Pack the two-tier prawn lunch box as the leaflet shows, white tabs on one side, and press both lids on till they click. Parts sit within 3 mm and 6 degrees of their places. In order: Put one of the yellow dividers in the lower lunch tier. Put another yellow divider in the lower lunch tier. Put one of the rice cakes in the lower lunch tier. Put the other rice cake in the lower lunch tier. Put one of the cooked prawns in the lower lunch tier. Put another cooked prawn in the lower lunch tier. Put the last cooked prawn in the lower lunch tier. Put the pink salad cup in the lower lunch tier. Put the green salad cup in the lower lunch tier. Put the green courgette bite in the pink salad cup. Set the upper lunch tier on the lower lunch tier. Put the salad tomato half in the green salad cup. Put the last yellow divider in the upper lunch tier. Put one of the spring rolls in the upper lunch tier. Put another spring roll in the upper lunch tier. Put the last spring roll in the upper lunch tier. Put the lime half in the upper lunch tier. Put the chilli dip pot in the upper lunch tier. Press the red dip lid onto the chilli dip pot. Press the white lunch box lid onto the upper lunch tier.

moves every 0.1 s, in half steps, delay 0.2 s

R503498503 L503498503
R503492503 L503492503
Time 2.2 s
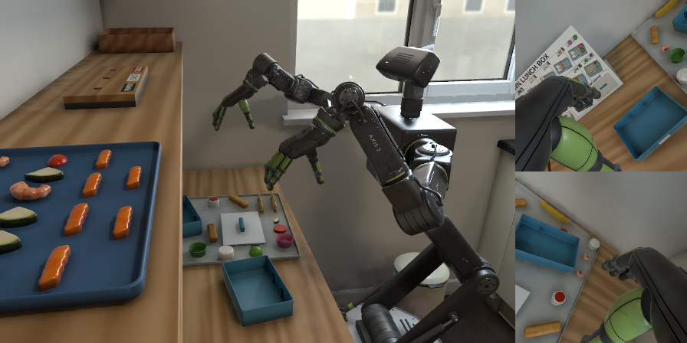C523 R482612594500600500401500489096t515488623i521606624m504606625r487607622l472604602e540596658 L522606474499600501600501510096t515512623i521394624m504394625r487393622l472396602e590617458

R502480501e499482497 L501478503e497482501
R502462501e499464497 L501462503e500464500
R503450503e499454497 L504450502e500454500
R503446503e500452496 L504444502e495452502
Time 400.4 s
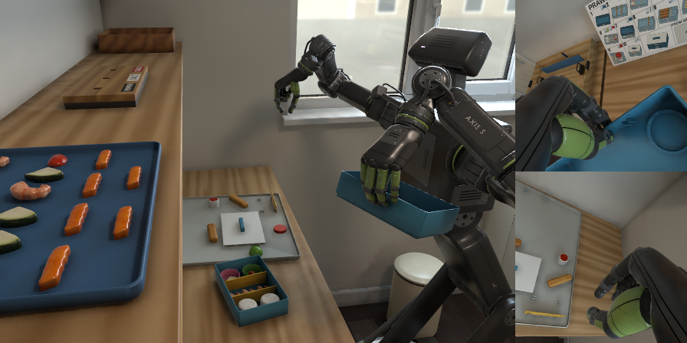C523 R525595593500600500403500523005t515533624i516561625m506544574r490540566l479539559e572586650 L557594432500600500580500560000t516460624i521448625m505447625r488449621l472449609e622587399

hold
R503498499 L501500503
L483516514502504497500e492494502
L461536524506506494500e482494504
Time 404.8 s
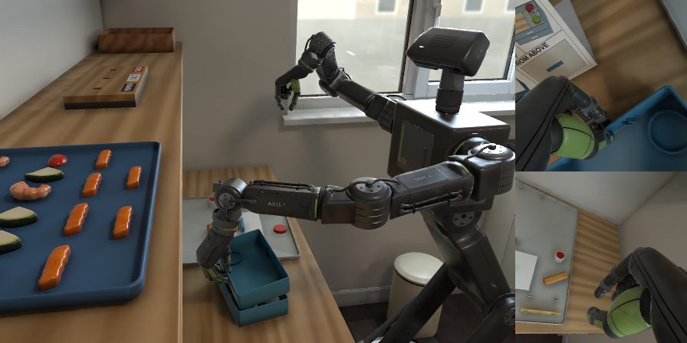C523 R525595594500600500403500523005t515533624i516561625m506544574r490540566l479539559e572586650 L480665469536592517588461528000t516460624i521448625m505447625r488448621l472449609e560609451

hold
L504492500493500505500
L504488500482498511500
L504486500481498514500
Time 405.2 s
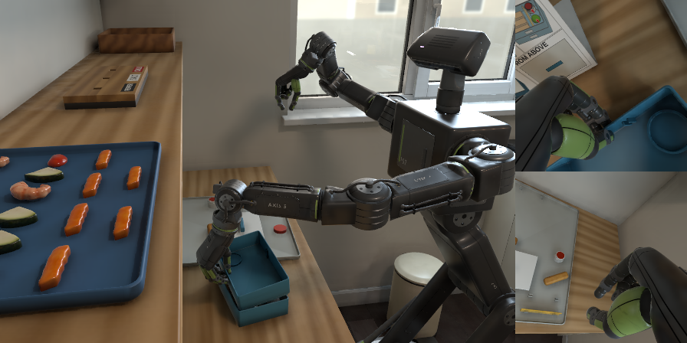C523 R525595594500600500403500523005t515533624i516561625m506544574r490540566l479539559e573586650 L480666469535592517588462528000t516460624i521448625m505447625r488448621l472449609e561609450

L504486500481498513500
L504490497489498508500e500488496
hold
L503496499t503469484
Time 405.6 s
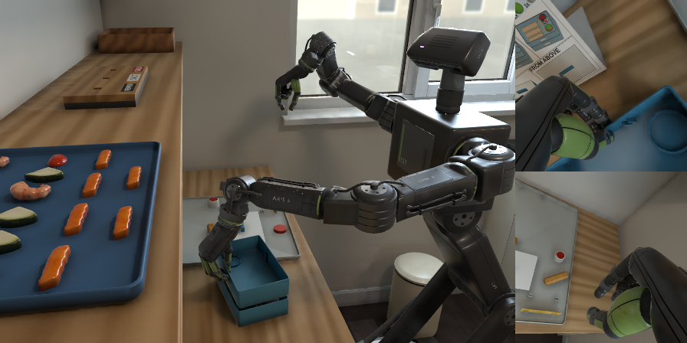C523 R525595594500600500403500523005t515533624i516561625m506544574r490540566l479539559e573586650 L480664469525597504591475534000t516460624i521447625m505447625r488448621l472449609e562607445

hold
hold
L504502497501502498500
L504506497
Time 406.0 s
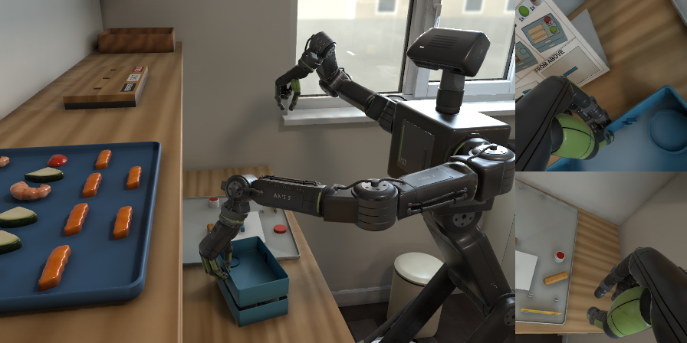C523 R525595594500600500403500523005t515533624i516561625m506544574r490540566l479539559e572586650 L480664469525597503591475534000t516460624i521448625m505447625r488448621l472449609e562607445

L503508499
L503506499501500498500
L504504497
L504504497
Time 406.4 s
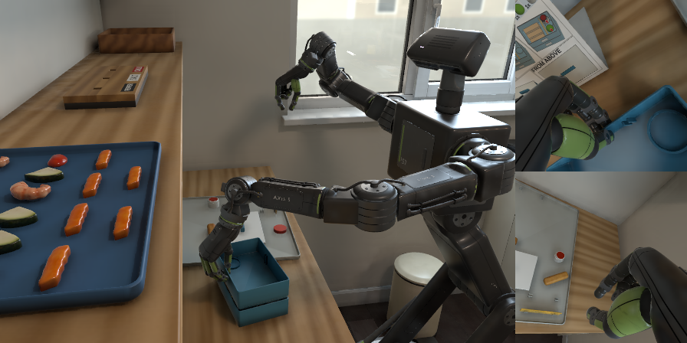C523 R525595594500600500403500523005t515533624i516561625m506544574r490540566l479539559e572586650 L480666469526597503591475534000t516460624i521448625m505447625r488448621l472449609e562608446

L503506499
L503506499
hold
hold
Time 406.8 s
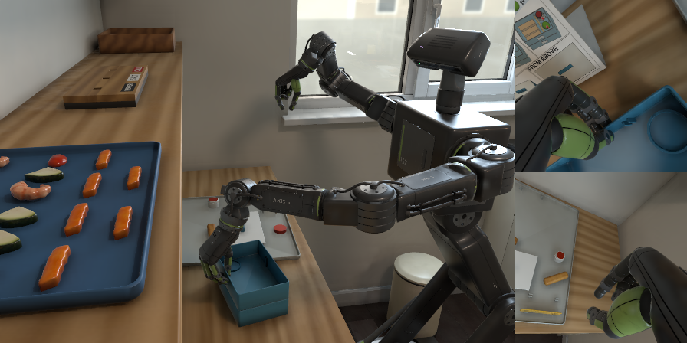C523 R525595594500600500403500523005t515533624i516561625m506544574r490540566l479539559e572586650 L480667469526596504591474534000t516460624i521448625m505447625r488449621l472449609e562608446

hold
L504498497
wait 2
Lt501483494i499511496m500502499r500501499
Lt500499500i500501500m500501500r500501500
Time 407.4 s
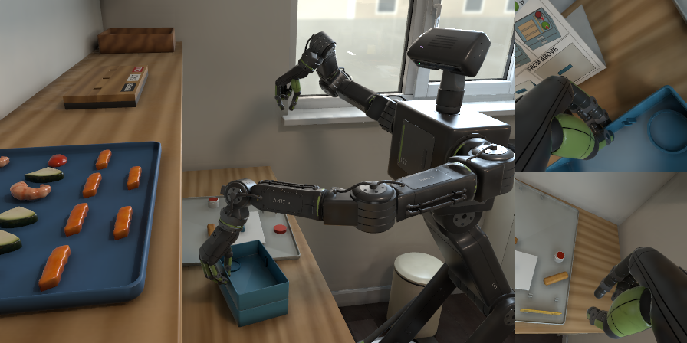C523 R525595594500600500403500523005t515533624i516561625m506544574r490540566l479539559e572586650 L480667469526596504591474534000t516460624i521448625m505447625r488449621l472449609e562608447

Lt500502500i500498500m500498500r500498500l500498500
Lt500503500i500496500m500496500r500495500l500495500
L504500500t500508499i500489499m500490500r500491500l499488500
Lt499508499i499489499r500490501l500490500
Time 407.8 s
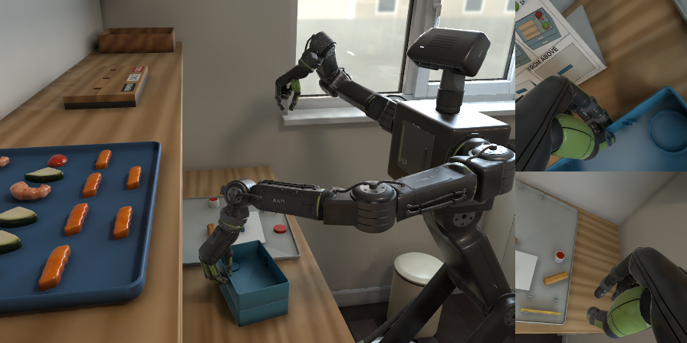C523 R525595594500600500403500523005t515533624i516561625m506544574r490540566l479539559e572586650 L480667468526596504591474534003t516463625i522445626m505445625r488447621l472447609e562608446

Lt499505500i499494500l500492500
Ll501495500
hold
hold
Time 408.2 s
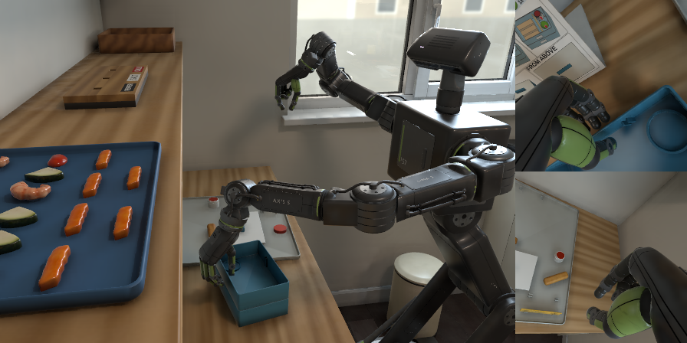C523 R525595594500600500403500523005t515533624i516561625m506544574r490540566l479539559e572586650 L480667469526596504591474534019t515470625i521436625m505437625r488437622l472436609e562609446

L503480499
L503462499
L501456498
L504462497
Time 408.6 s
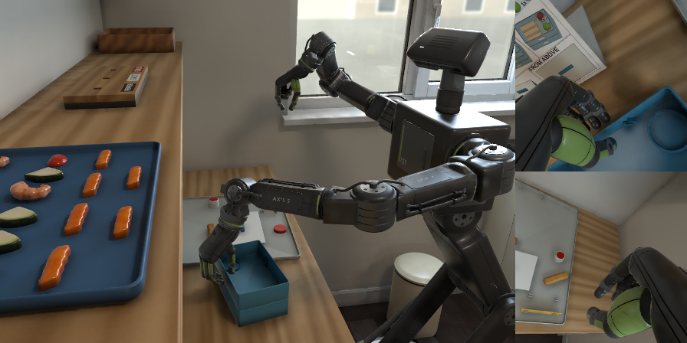C523 R525595594500600500403500523005t515533624i516561625m506544574r490540566l479539559e572586650 L480665469526596504591474534018t515470625i521437625m505437625r488437622l473434609e562608446

L504476497
L504490497
hold
L503498499
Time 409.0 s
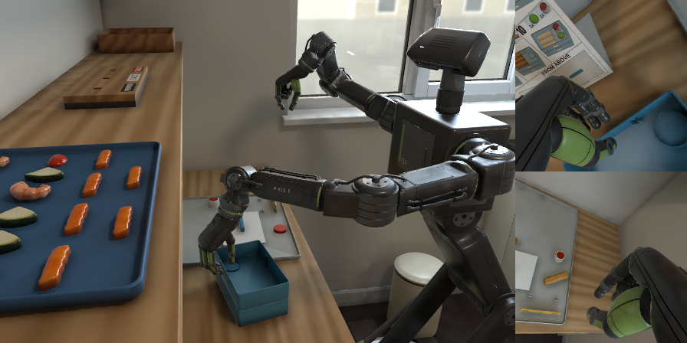C523 R525595594500600500403500523005t515533624i516561625m506544574r490540566l479539559e572586650 L480658469526596504591474534018t515470625i521437625m505437625r488437622l473434609e562604446

L504494500
L512470495501500503500
L526446487500498504500
Re498500499 L551436474499494506500e531468437
L572436465499492506500e548468419
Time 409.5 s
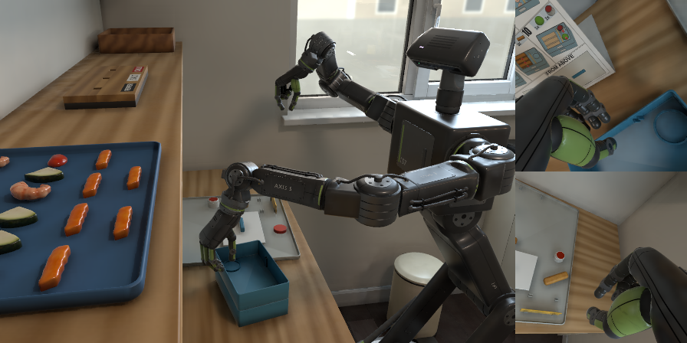C523 R525595594500600500403500523005t515533624i516561625m506544574r490540566l479539559e572586650 L481654468525597504591475534018t515470625i521437625m505437625r488437622l473434609e562603444

L584436460499492506500e554470420
L586438461499492506500
L584438460499492506500
L583438462499492506500
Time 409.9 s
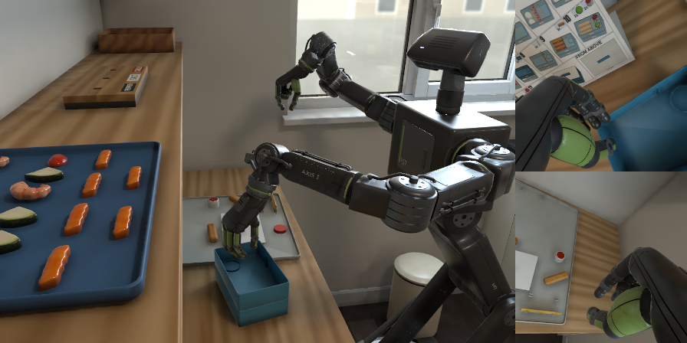C523 R525595594500600500403500523005t515533624i516561625m506544574r490540566l479539559e572586649 L499639460519598504590481540018t515470625i521437625m505437625r488437622l473434609e576595423

L583438462499490506500
L583438462497490505500
L583438462497492505500
L583438462499492506500e564480463
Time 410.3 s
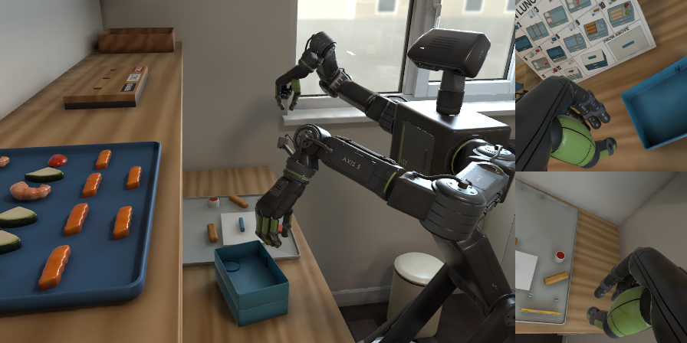C523 R525595594500600500403500523005t515533624i516561625m506544574r490540566l479539559e572586649 L516626452513599504588487546018t515470625i521437625m505437625r488437622l473434609e590591411

L583438462497492505500e567476467
L583438462497492505500
L583438462498492503500
L583438462497490505500
